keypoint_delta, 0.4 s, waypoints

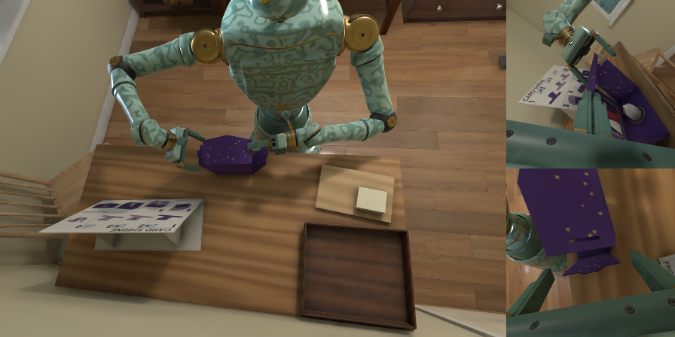R -300 873 358, 53 85 -3, -6 1 -100, 110. L -105 843 368, -99 6 -10, 1 91 42, 1. Base. Camera 996, -11 94 32, 99 12 0

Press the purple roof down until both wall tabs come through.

R475480501524482499522485500 L499503499500498498500506502 B500500500
